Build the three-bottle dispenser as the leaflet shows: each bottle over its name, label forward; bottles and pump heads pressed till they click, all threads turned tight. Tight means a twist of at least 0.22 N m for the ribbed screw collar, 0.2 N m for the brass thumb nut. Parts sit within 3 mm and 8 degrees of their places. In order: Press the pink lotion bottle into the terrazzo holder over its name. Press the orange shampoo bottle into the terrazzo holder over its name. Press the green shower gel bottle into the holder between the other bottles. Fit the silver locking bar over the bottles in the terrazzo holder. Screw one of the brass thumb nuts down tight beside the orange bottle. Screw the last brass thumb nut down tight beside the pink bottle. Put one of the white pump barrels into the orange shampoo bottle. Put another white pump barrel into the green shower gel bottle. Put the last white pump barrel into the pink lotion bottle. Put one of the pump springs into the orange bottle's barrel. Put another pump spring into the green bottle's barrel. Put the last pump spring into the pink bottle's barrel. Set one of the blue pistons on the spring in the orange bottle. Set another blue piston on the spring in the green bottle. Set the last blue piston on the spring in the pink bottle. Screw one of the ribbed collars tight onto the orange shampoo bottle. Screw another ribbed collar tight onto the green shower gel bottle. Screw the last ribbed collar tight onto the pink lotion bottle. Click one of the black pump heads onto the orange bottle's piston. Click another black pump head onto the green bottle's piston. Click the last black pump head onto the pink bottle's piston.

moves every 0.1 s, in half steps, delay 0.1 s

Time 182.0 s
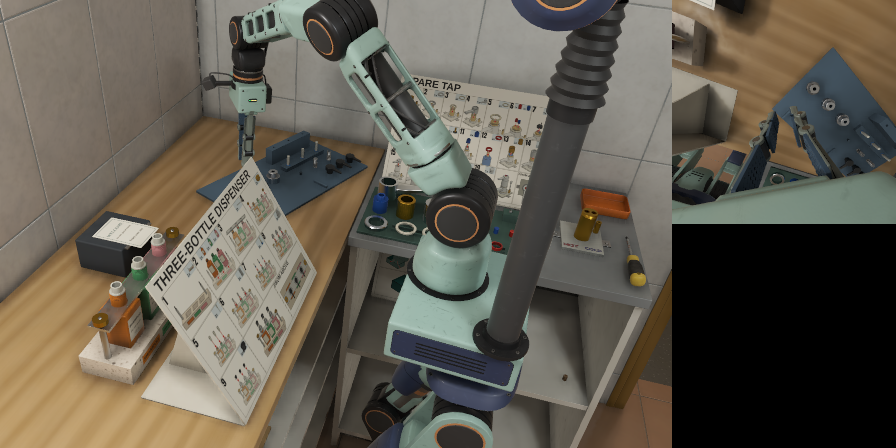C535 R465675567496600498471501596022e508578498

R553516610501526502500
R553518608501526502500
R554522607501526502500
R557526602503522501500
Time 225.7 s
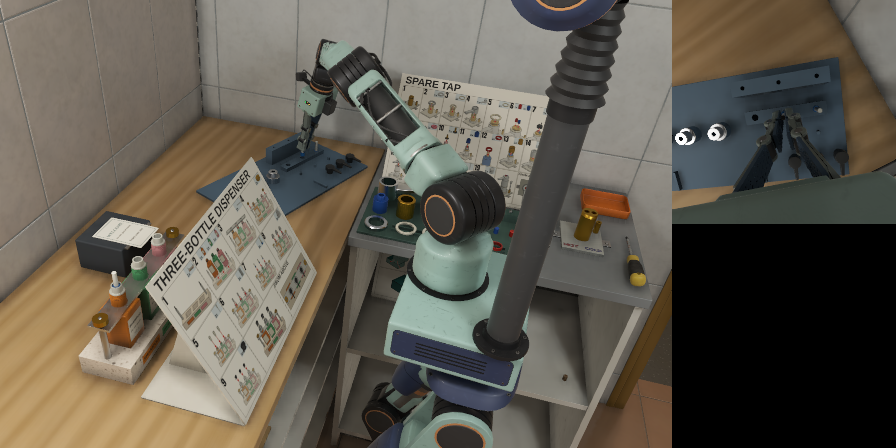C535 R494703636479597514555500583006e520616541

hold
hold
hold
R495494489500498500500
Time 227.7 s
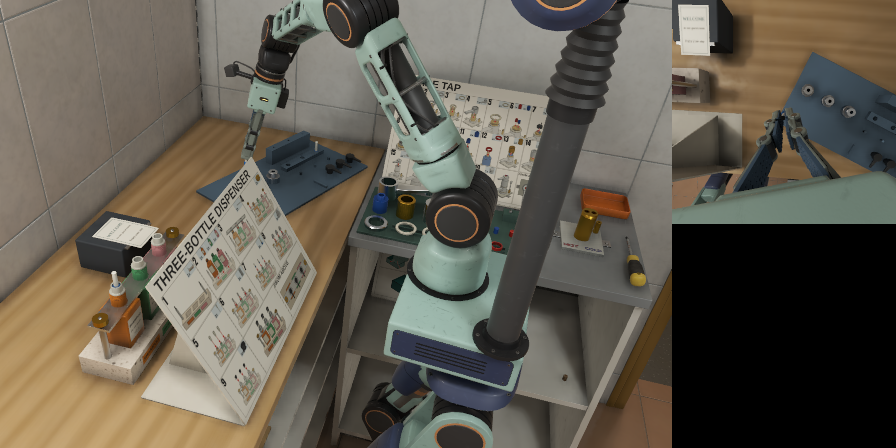C535 R462671560476597499492499600006e517568489

R452474388497466499500
R451474386498466501500
R452474383498466501500
R453474385500466500500
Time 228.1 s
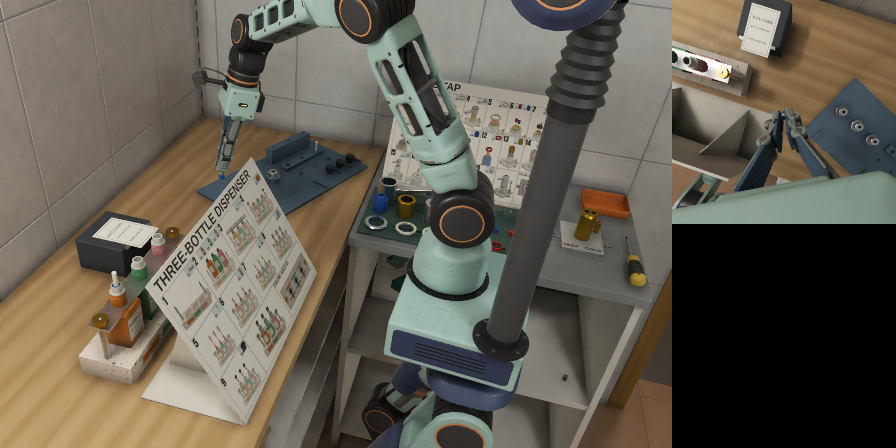C535 R452665535477597492467500594006e521563479

R451476384500466500500
R451480384497468499500
R451486386497470499500
R450492382498470501500
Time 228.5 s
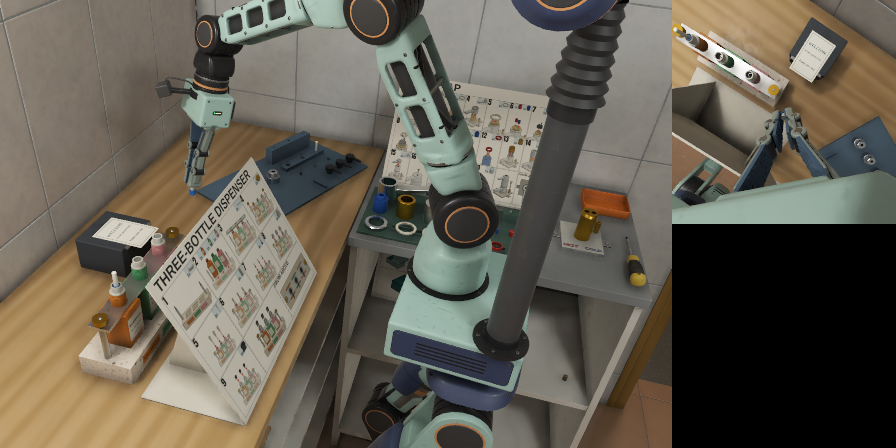C535 R441660509480597487444500583006e523561472

R452498381500472500500
R456506391500478500500e479510466
R461514404498482501500e478514468
R467518423499488503500
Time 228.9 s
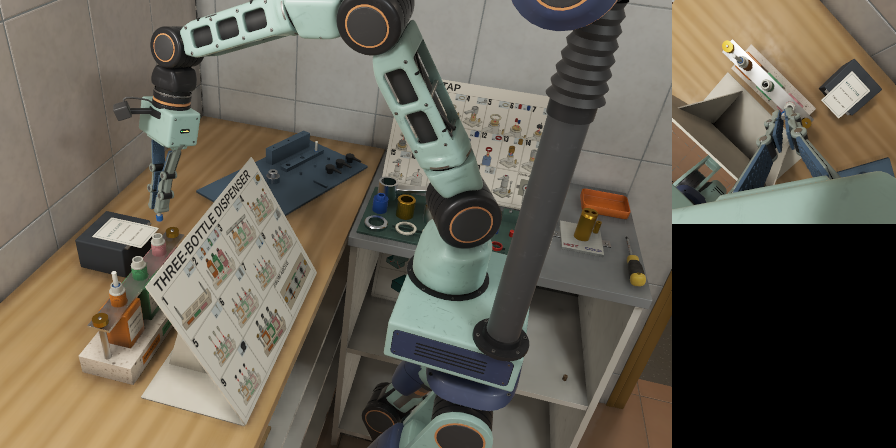C535 R431660484484597483429500570006e519563465

R476522443499492503500
R484526463498494501500
R492528482
R498520494
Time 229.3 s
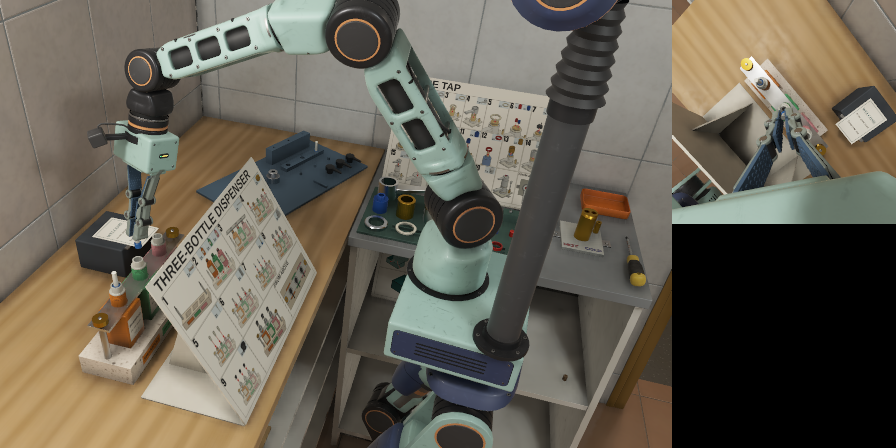C535 R425665470485597481423500564006e514567460

R502512499
R500506500
hold
hold
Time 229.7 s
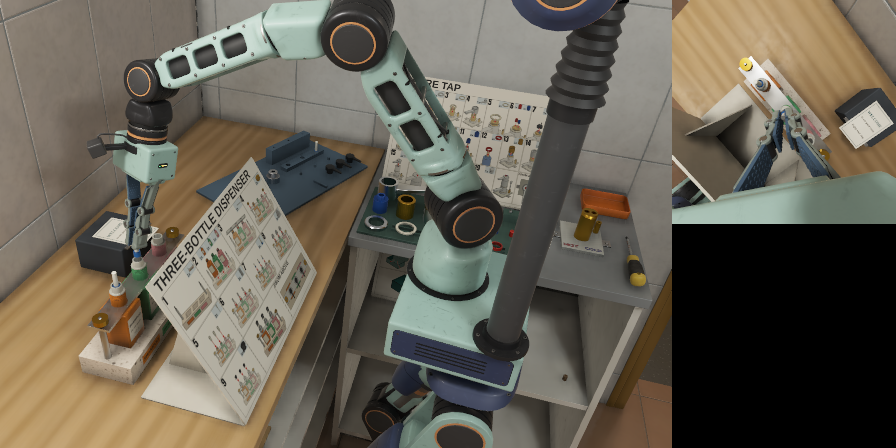C535 R425668470485597481423500564006e514567460

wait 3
R500502500
R500508500
R500512500
R500510500
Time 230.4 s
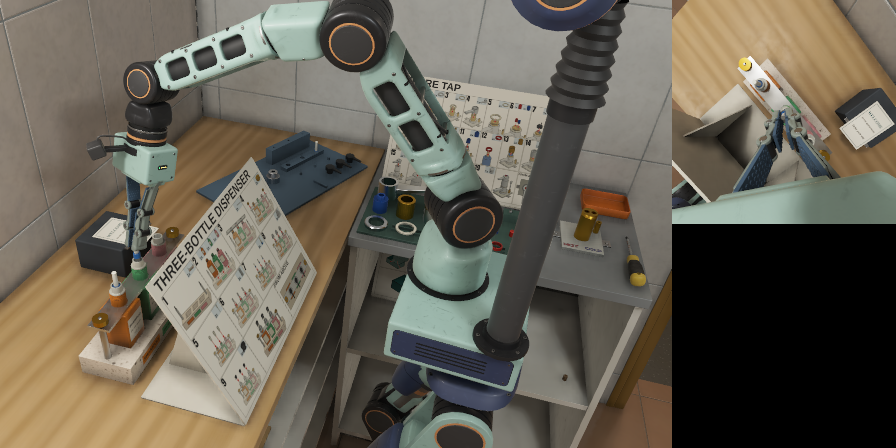C535 R425669470485597481423500564006e514567460

R500508500
R502506499
hold
hold
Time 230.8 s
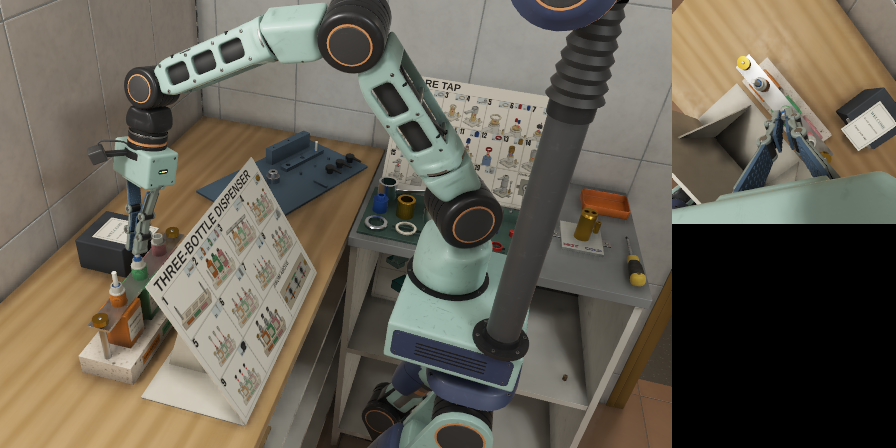C535 R425671470485597481423500564006e513567460

hold
R498504501
R498508501
R500510500
R500508500501500502511
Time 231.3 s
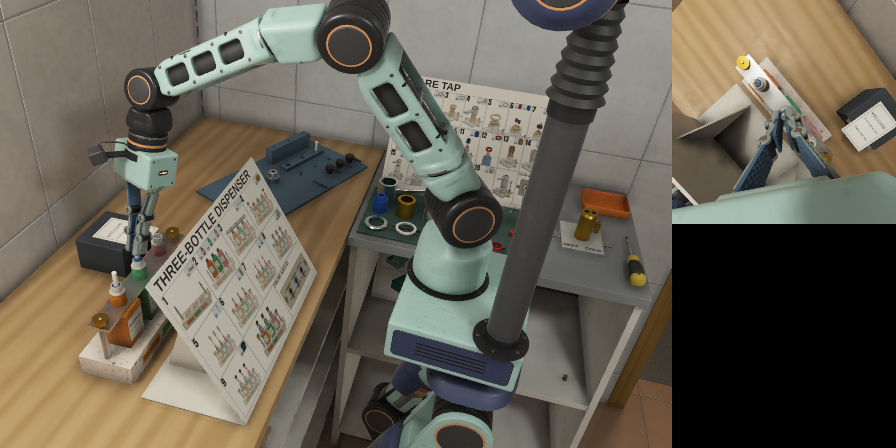C535 R425671470485597481423500564006e513568460

hold
R502502499
hold
R500500500
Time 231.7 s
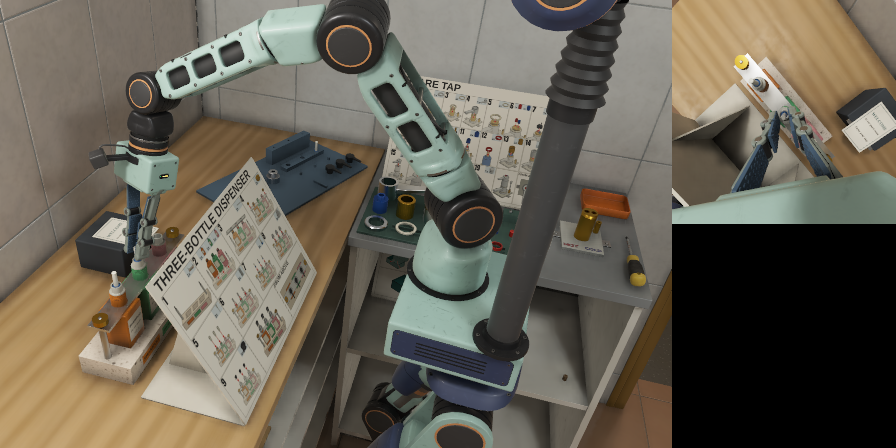C535 R425673470484597482423500564018e513568460

hold
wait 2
R500486500
R501472502
R503454512500502500500
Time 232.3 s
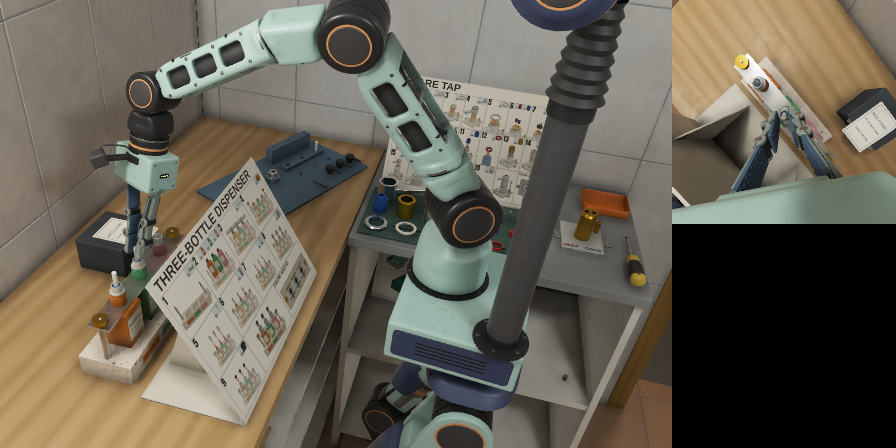C535 R425672470484597482423500564017e513567460

R504448529499504498500
R509466557499510498500
R514492583500516500500
R521510604498518501500
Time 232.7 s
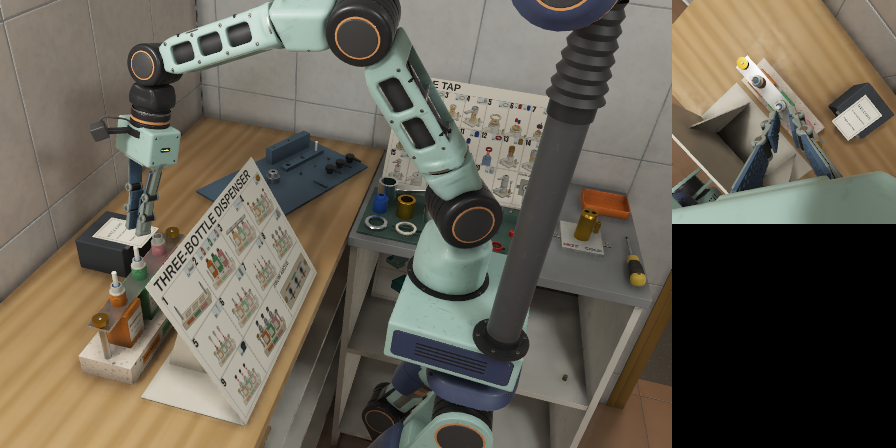C535 R426662479483597482427500568017e516565464

R525518615498522501500
R529522620499524503500
R533522619499524503500
R538522619500526500500
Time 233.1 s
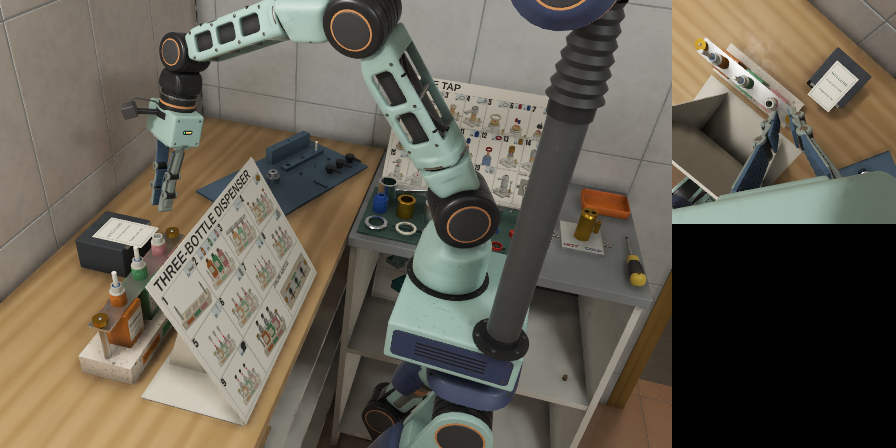C535 R431665501480597484438500578017e516565470

R539520618500528500500
R543520616501530502500
R547520615501530502500
R550520613501530502500
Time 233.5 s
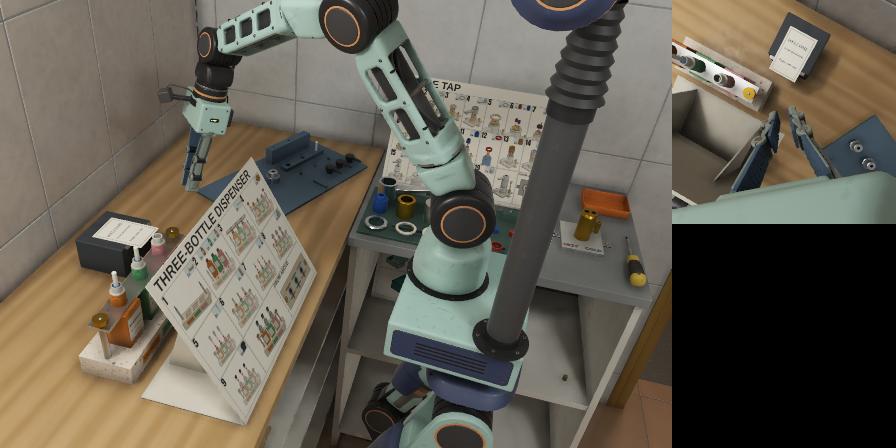C535 R441671530475596488458500591017e515568482

R552520613499532503503
R555520614501532502500
R552520613501532502500
R549520610501530502500e489524546
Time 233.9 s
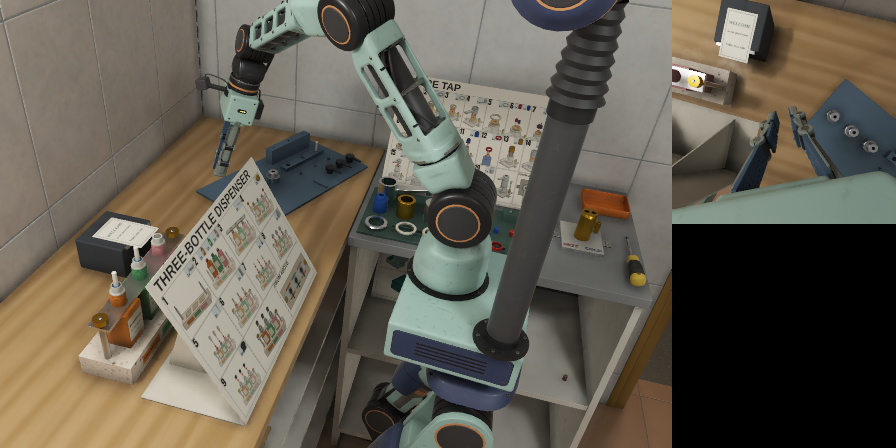C535 R452675552472596493478500597020e514570489

R550520611501530502500e488528549
R552520613501532502500
R555520614502532504500
R555520614502532504500
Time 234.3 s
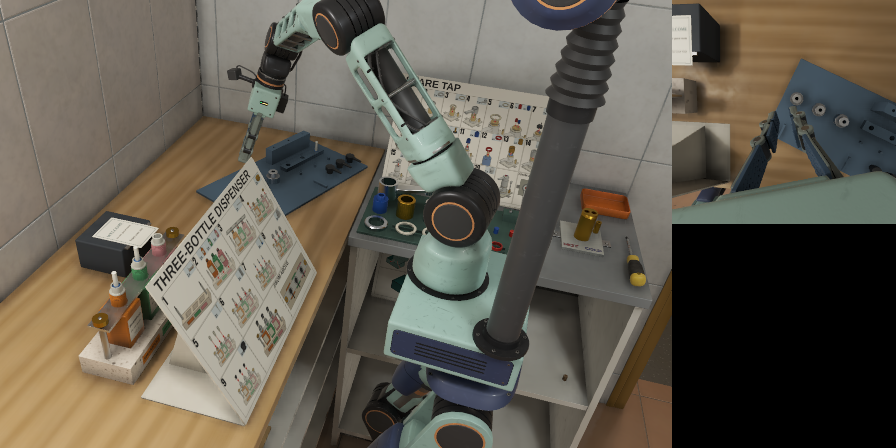C535 R463679576470595499501501600020e512576501

R552520613503532501500
R552520611503532501500
R552520613503530503500
R557520613503530503500
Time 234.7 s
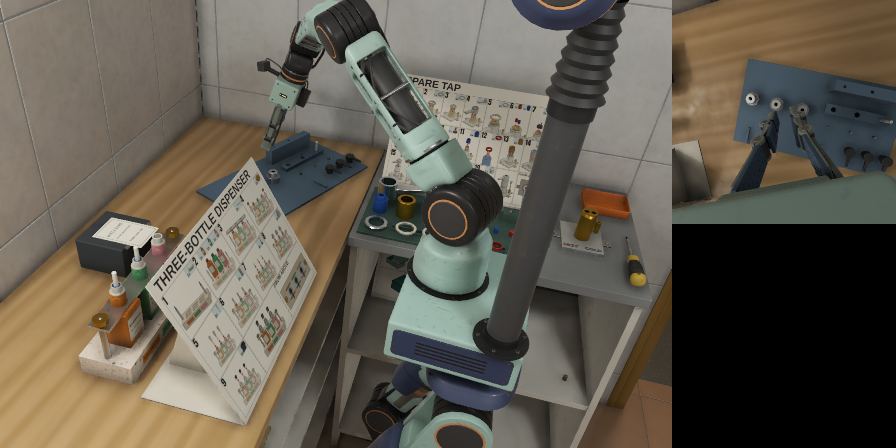C535 R474683600470595507525501597020e513585515

R558522610502530504500
R561522609502530504500
R564522605503528501500
R564522594504524500500
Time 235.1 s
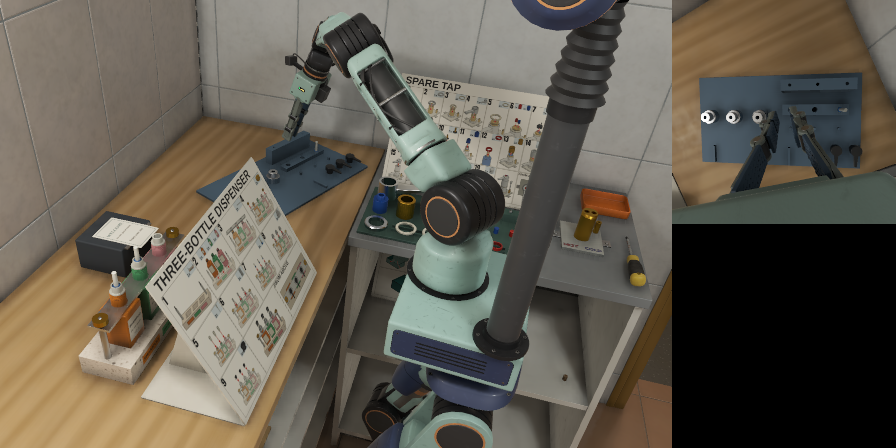C535 R489689627471595515548501588020e520602535

R559520582503518503500
R549520564503514503500
R540522548503510501500
R523524527503506501500
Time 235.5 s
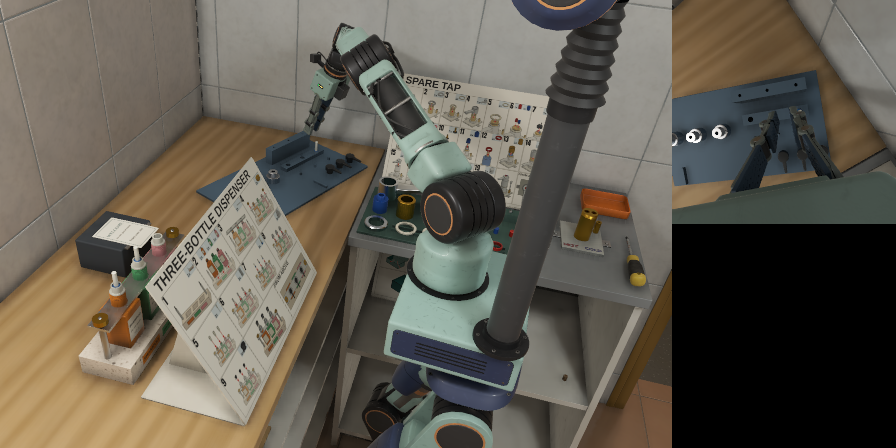C535 R502694644472594519559501581020e528613545

R513524514
R505518507
R501512502
R500506500
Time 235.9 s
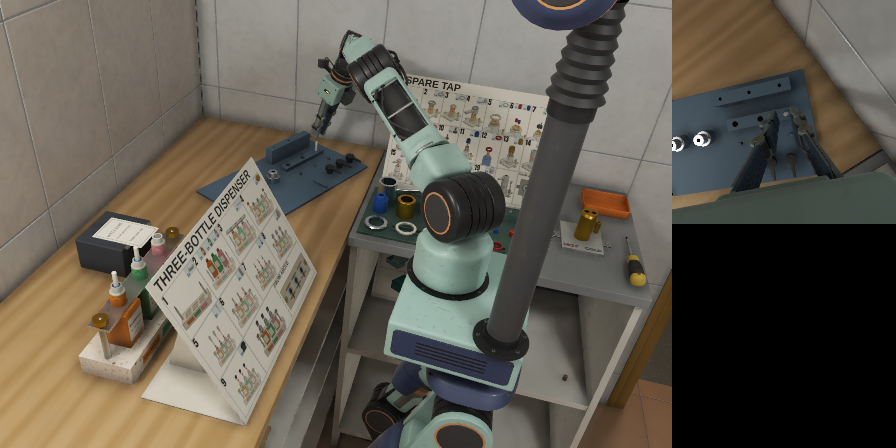C535 R504698647472594520560500580020e530616546

hold
hold
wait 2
R500508500
R498518501
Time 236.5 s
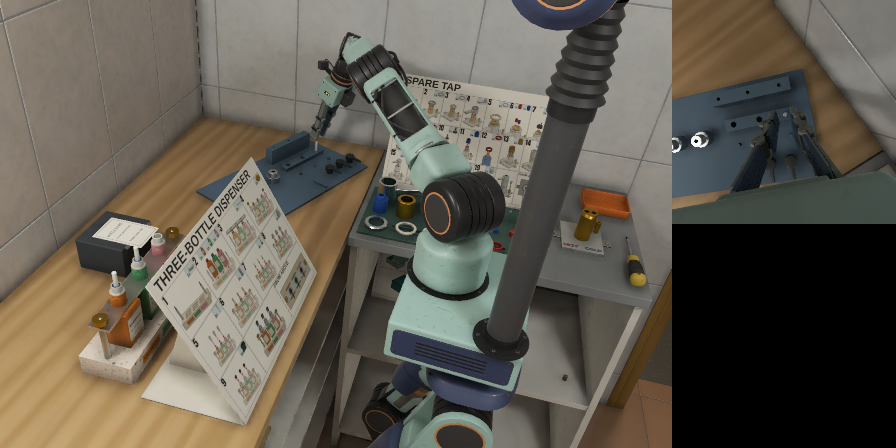C535 R504699647472594521560500580020e529616546

R498530501499502498500
R499534503
R501530502
R500522500
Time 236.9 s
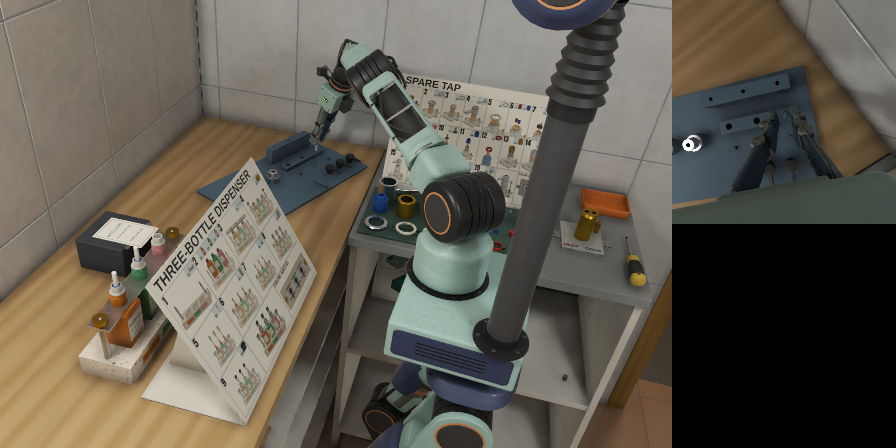C535 R504704647473594521561500579020e529619547

R500512500
R500508500
hold
R500502500
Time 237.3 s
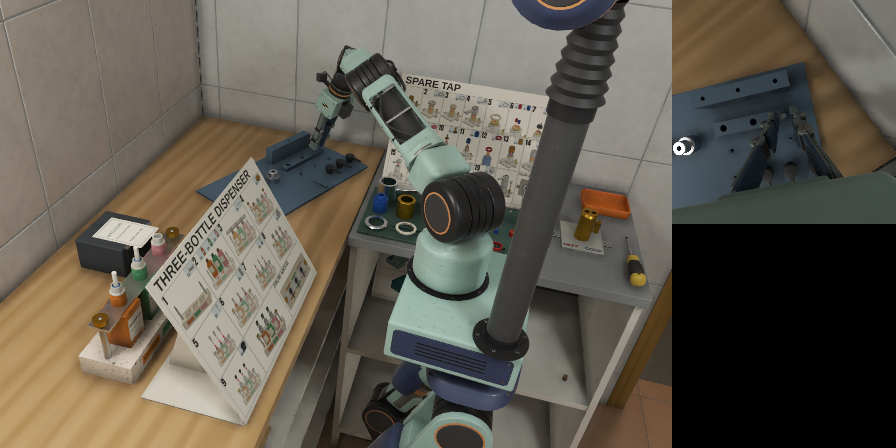C535 R504708647473594521561500579020e529621547

R500500500500500500479
hold
R500500500
hold
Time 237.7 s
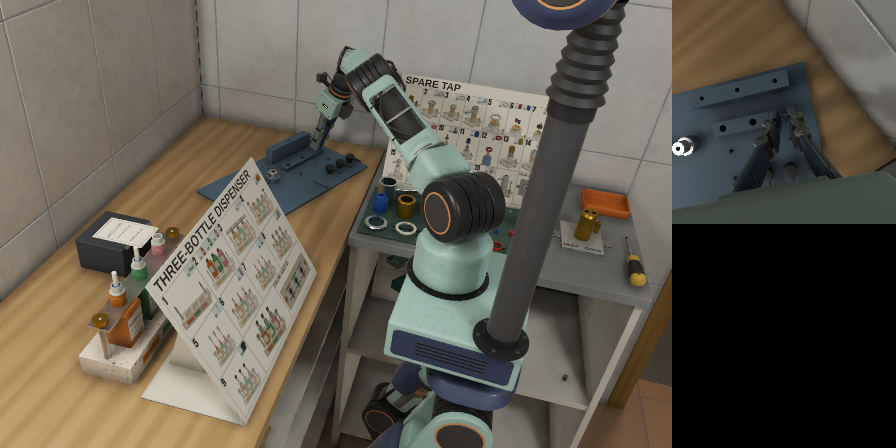C535 R504708647473594521561500579007e529621547

hold
hold
R500498500
R500490500
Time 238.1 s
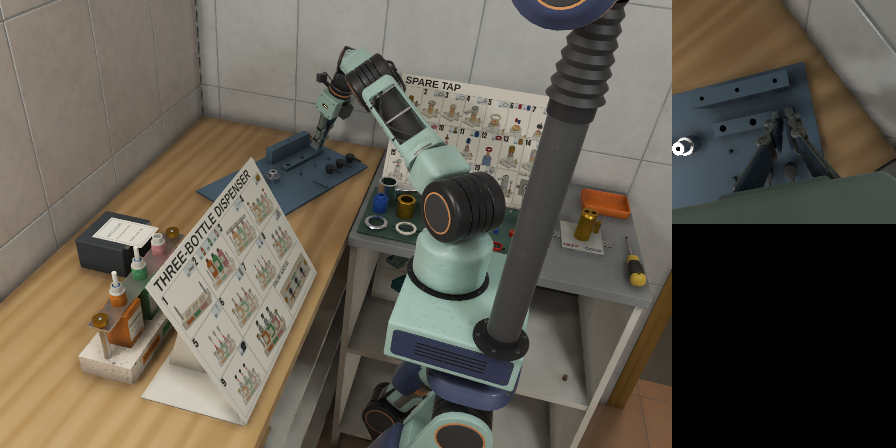C535 R504708647473594521561500579006e529621547

R500480500
R500476500
R500476500
R500482500
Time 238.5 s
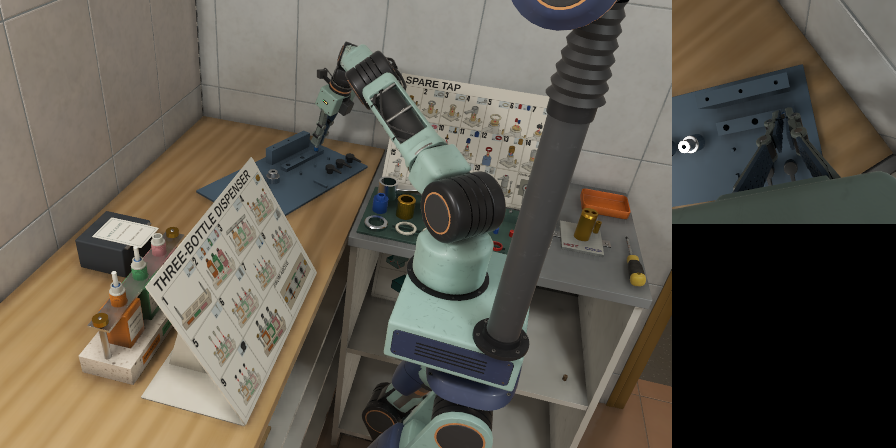C535 R504704647473594521561500579006e529619547

R500490500
R500496500
hold
hold
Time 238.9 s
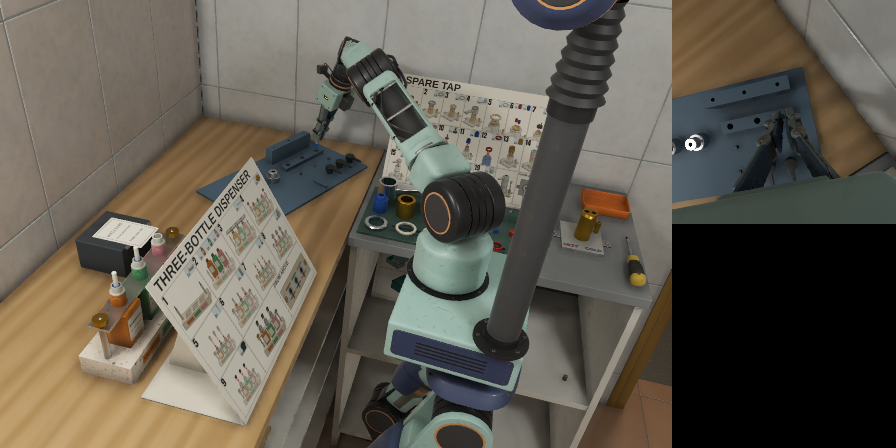C535 R504702647473594521561500579006e529618547

hold
R492496491500498500500e487496495
R482492477500494500500
R465486458500486500500
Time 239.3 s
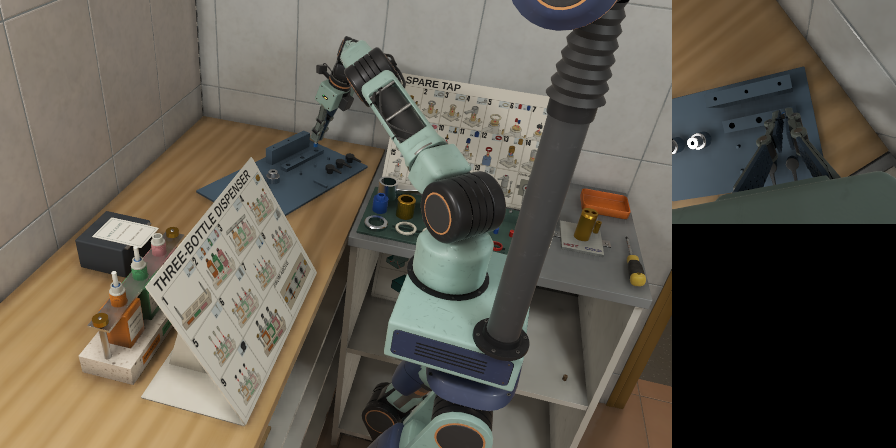C535 R503701646473594520560500580006e528617546

R453480442499480498500
R440476421499474498500
R432472407497470499500
R432470403497468499500
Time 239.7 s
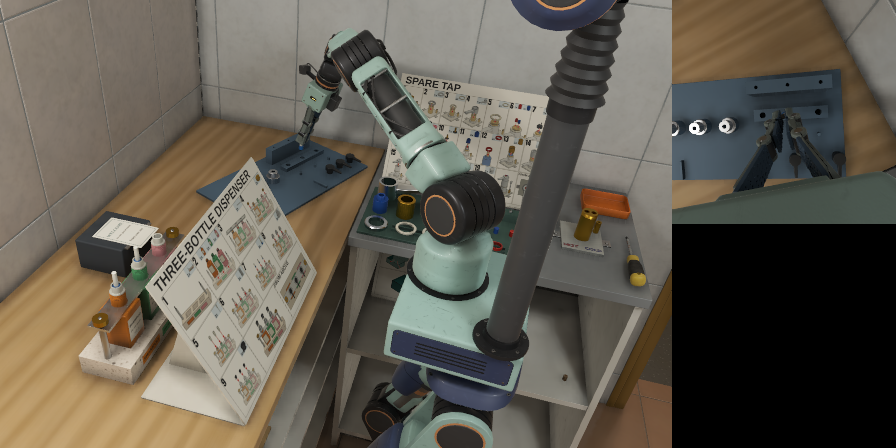C535 R490696629470594515543499590006e519603535

R435472399497466499500
R438472396498464501500e475448441
R440472395498464501500e479452441
R441474392497462499500
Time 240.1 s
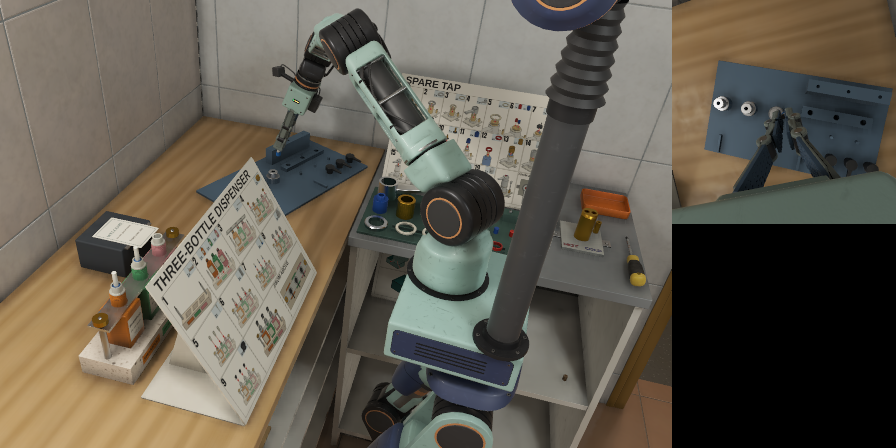C535 R478690609467594508522500598006e515593525

R443474392497462499500
R446474393497462499500
R447474392497462499500
R447474392498462501500
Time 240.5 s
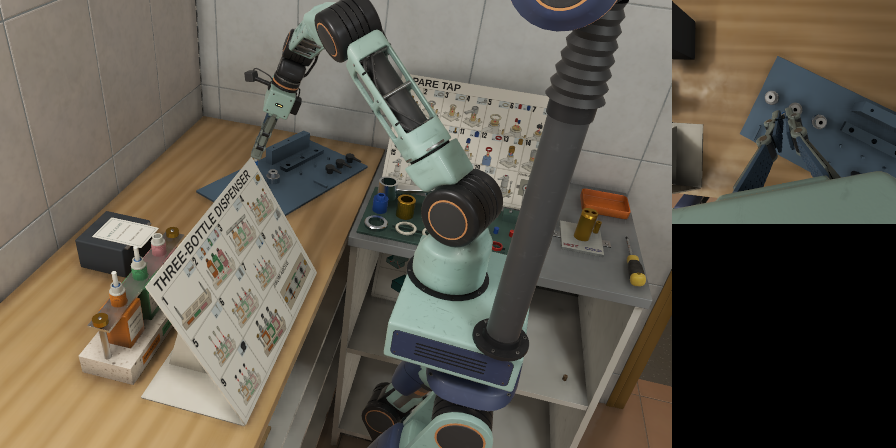C535 R465685585466594498493500600006e513583512

R446474393500462500500
R447474390499462498500
R447476390497462499500
R447476390498462501500
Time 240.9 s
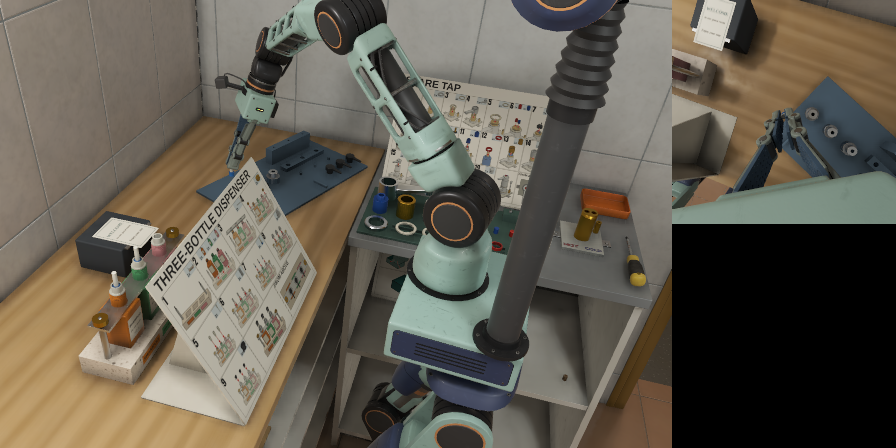C535 R453679561468594489465500594006e513576501

R447474390498462501500
R447474392499462498500
R449474391500464500500
R454474387498466501500
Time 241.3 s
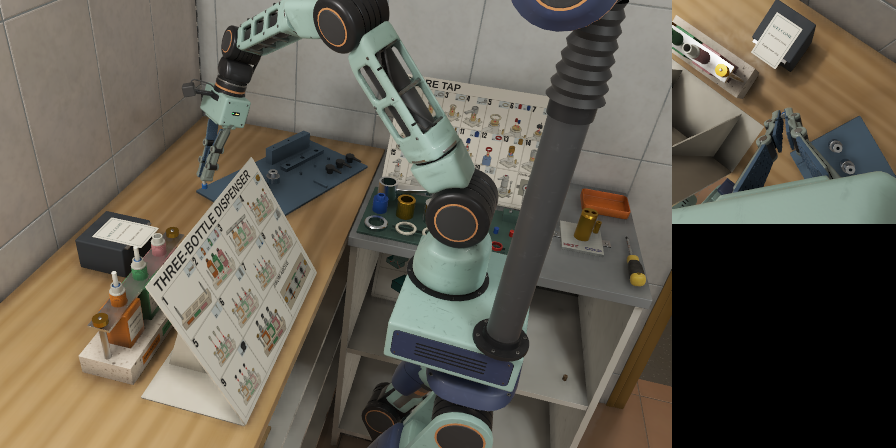C535 R441673534474594479438500578006e513571489

R458474387498468501500
R463474388498470501500
R467476388500472500500
R476476393500476500500
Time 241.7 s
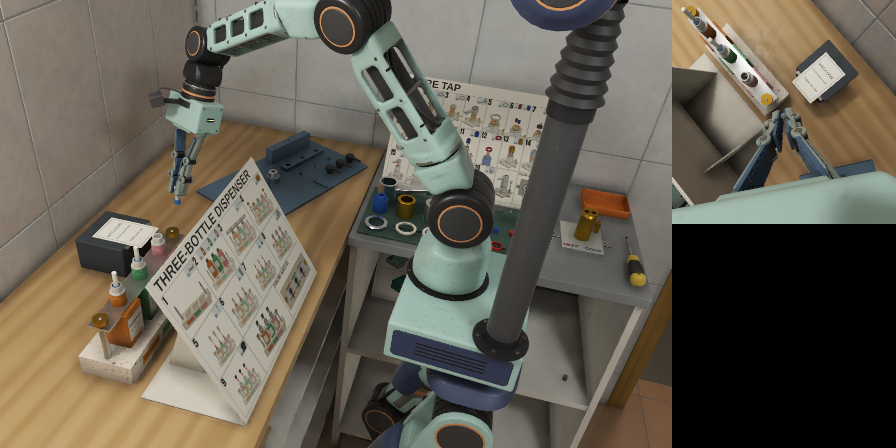C535 R432667510479594473421500562006e513568481

R483480403497480499500
R490486420497486499500
R495496437498490501500e503494472
R499508461498494501500e498498481
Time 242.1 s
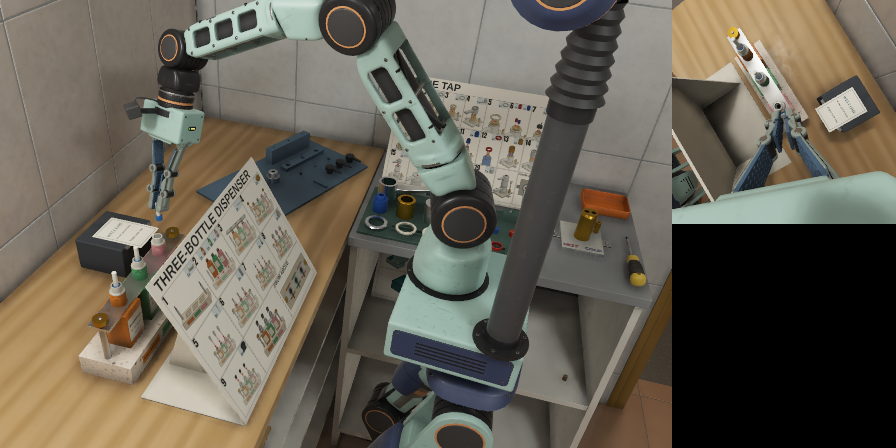C535 R430664493483594471415501553006e514567476

R498518481500496500500e495502493
R499518492
R498512496
hold
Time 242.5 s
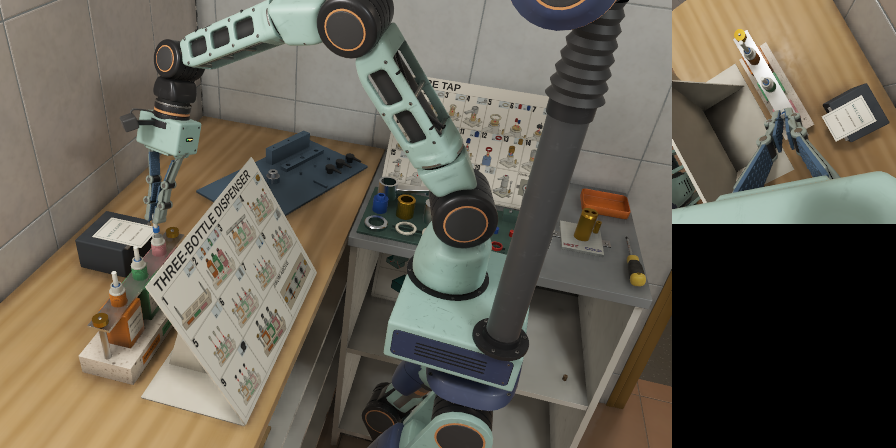C535 R429667489483594470414501551006e513567473

R501502502
hold
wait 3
R502502499
R502508499
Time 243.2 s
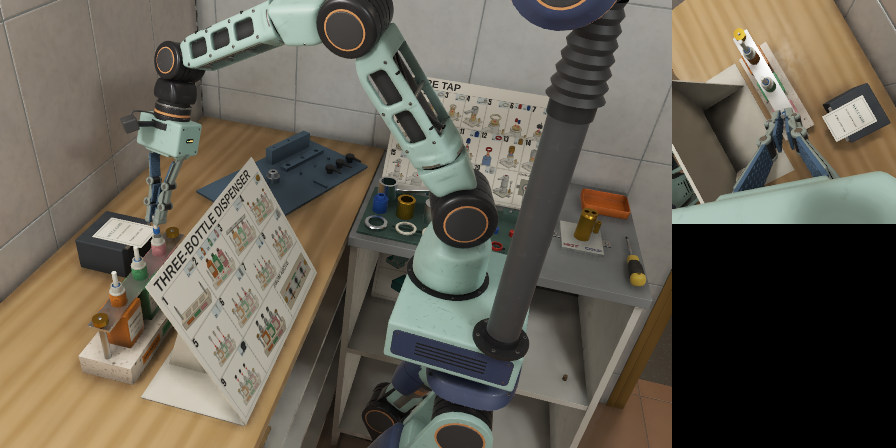C535 R429668489483594470414501551006e513567473

R502510499
R500512500
R500510500
R500506500
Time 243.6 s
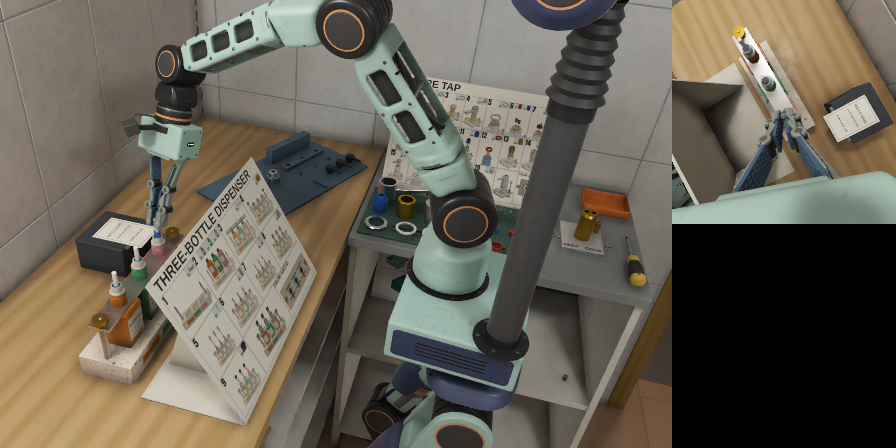C535 R430670489483594470414501551006e513567473

hold
hold
R500504500
R500508500
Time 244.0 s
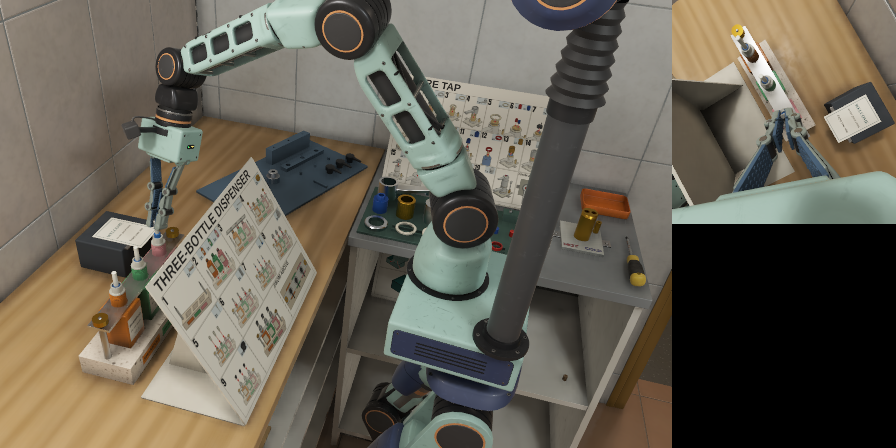C535 R430671489483594470414501551006e513568473

R500510500
R501508502502500499511
R501506502
hold
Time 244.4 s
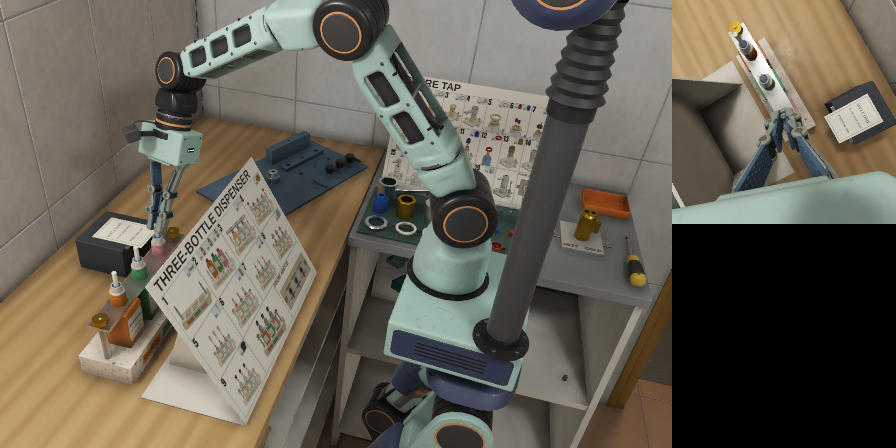C535 R430672489484594471414501551010e512568473

hold
hold
hold
R500486500
R501472502
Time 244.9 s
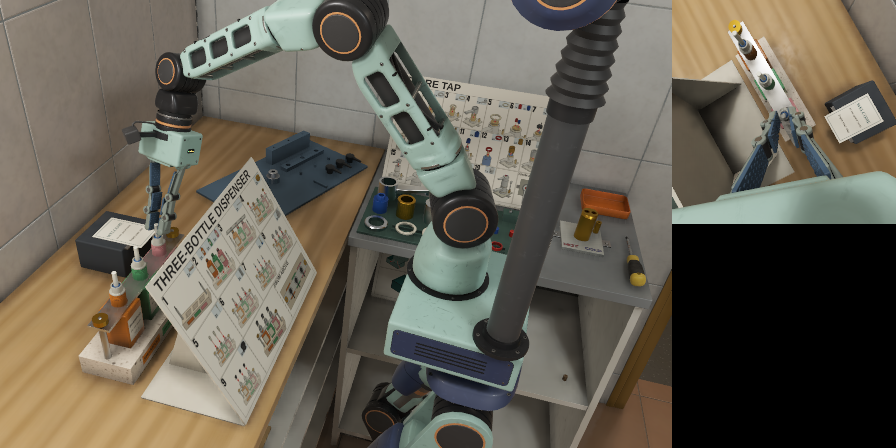C535 R430672489484594471414501551018e512568473

R502456510
R506454524502500499504
R513474551506498498500
R519504575507496495508
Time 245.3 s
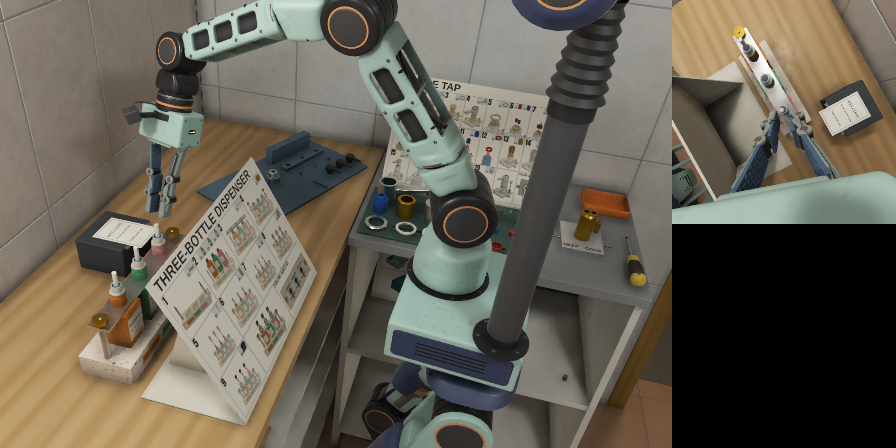C535 R431663495484595473413500550021e515566474

R523530595508496494500
R527544608510498493504
R528544612511498495500
R529544614511496495504
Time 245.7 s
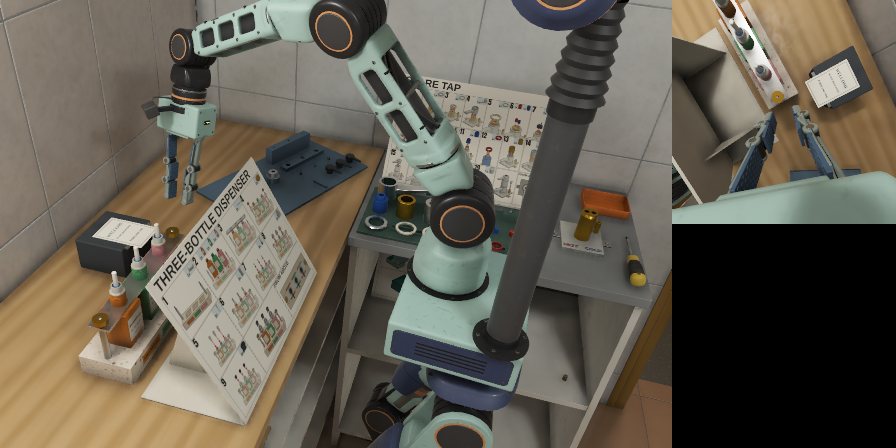C535 R437671517489597479412500548030e510571482

R529546614511496495500
R529546614510496493504
R530546616513496495500
R529544614513496495503
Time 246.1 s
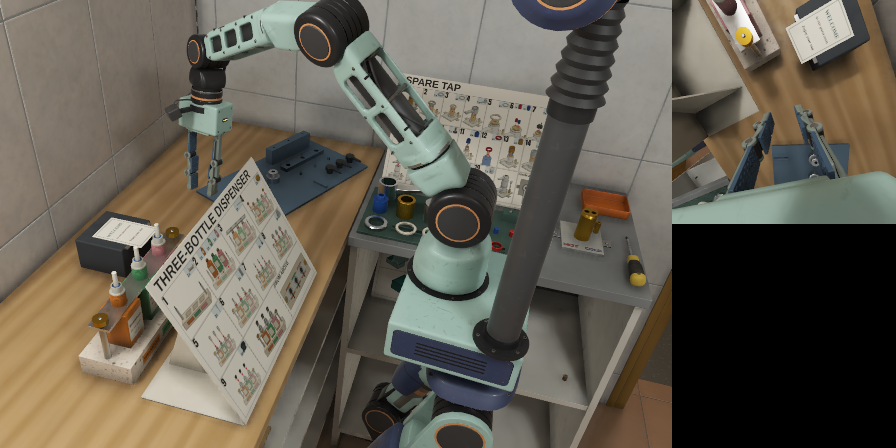C535 R443680539494599485411501545039e505577490

R528544612513496495500
R529546614513498495504
R528542606512498497500
R525538594510496498500
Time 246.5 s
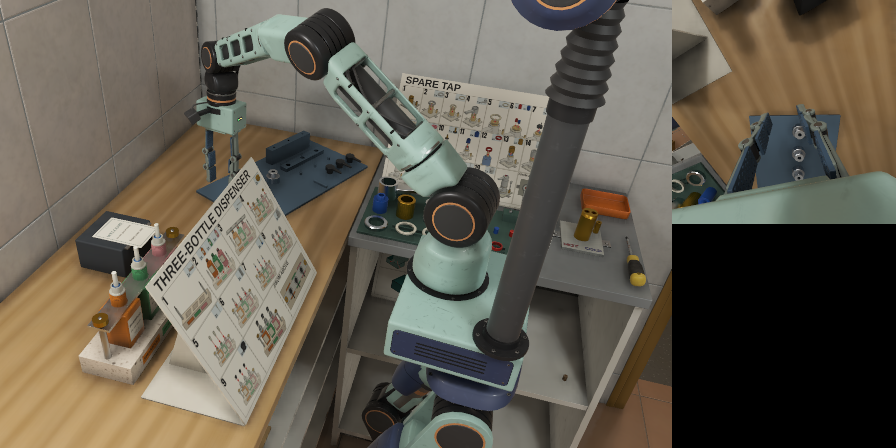C535 R449690564498600494410501543046e501587502

R519534575510498498500
R514532557508498499500
R508530534
R505528517504500498500
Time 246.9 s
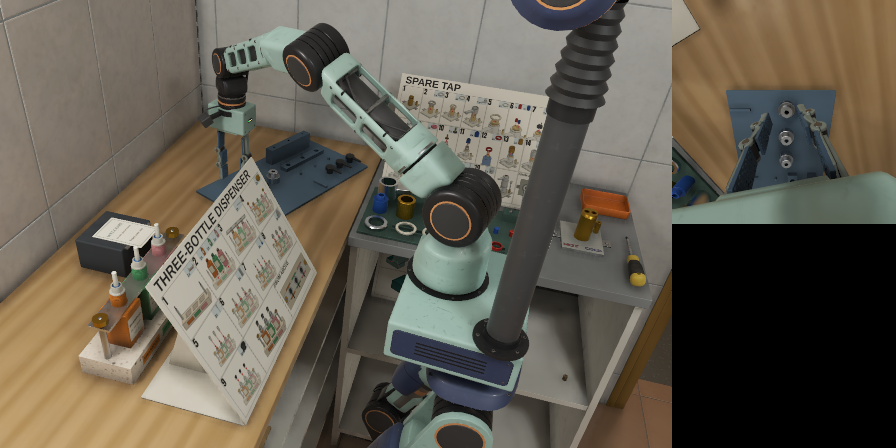C535 R453697579500600499409501541046e500596511

R501520506
R498512501
hold
hold
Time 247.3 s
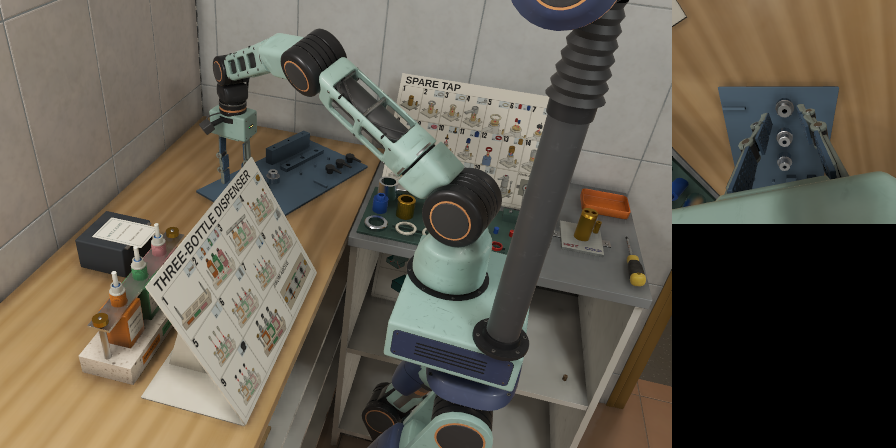C535 R453701580501600500409501541046e499599513

hold
R500500500
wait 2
R500510500
R500522500
R500534500
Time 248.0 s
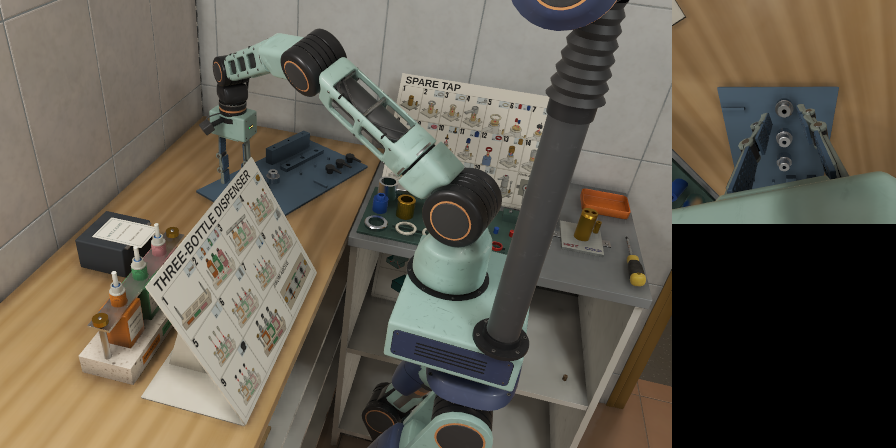C535 R453702580501600500409500541046e499600513

R500538500
R500536500
R500526500
R500516500
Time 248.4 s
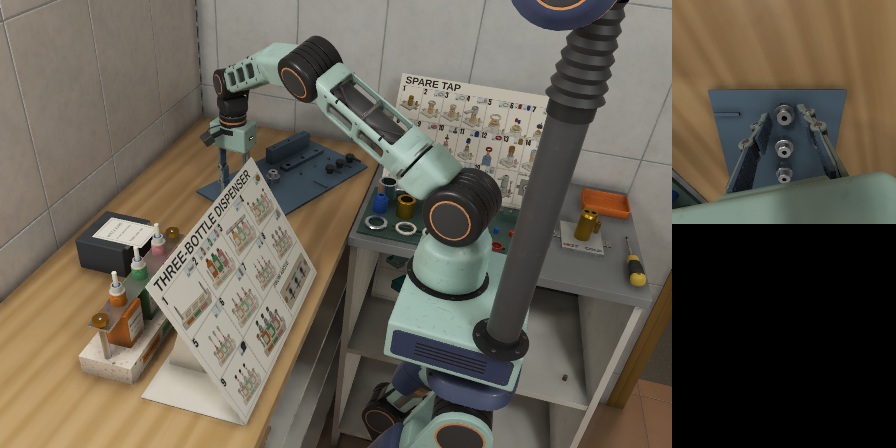C535 R453710580501600500409501541046e497603514

R500510500
hold
hold
hold
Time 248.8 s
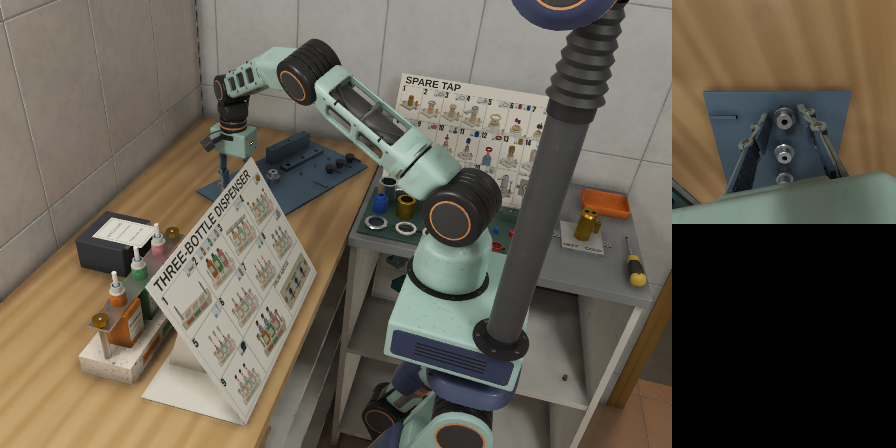C535 R453712580501600500409501541046e497605514

R500500500498500501481
hold
hold
hold
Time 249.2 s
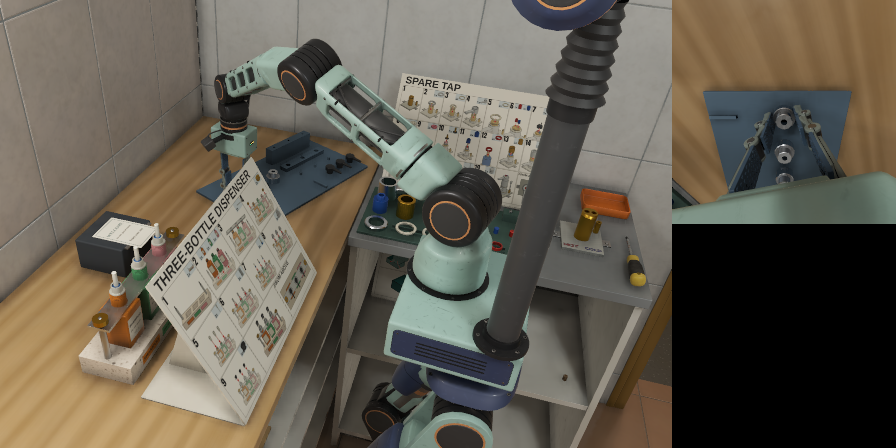C535 R453712580500600499409501541034e497605515

hold
hold
R500494500500500500490
R500484500
R500476500
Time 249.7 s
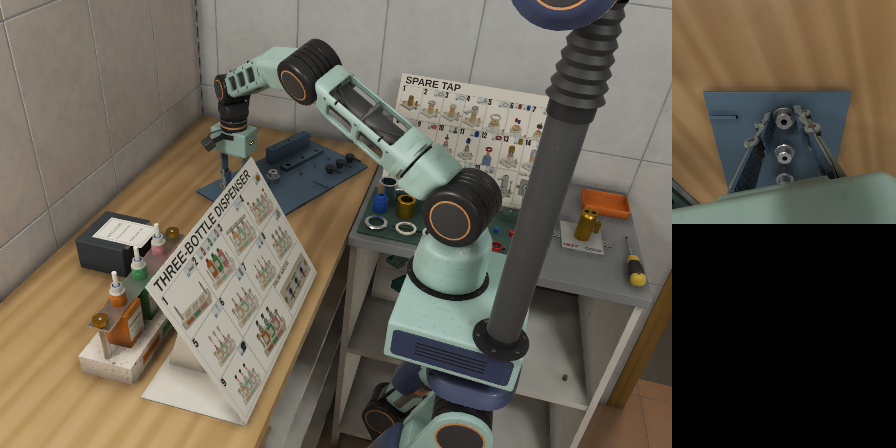C535 R453712580500600499409501541034e497604515

R500474500
R500480500
R500486500
hold
